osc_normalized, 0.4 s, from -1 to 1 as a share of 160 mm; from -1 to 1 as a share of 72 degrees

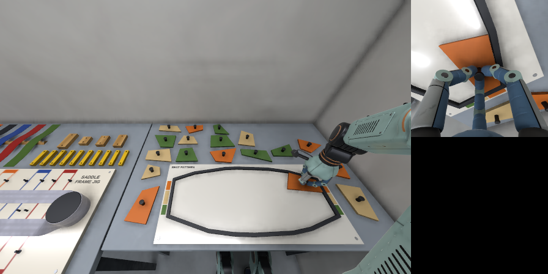R 329 -202 31, -2 -1 -100, 38 -92 0, 9, tips 0 -13 146, 11 6 146, -11 6 146. Base. Head 0 46. Camera 68 210 562, 70 0 -72, 0 -100 0

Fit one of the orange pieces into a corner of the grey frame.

[0.000, 0.000, 0.000, 0.000, 0.000, 0.000, 0.61, 0.000, -0.095, 0.015, 0.098, 0.061, 0.021, -0.096, 0.047, 0.018, 0.000, 0.000, 0.000, 0.000, 0.000]
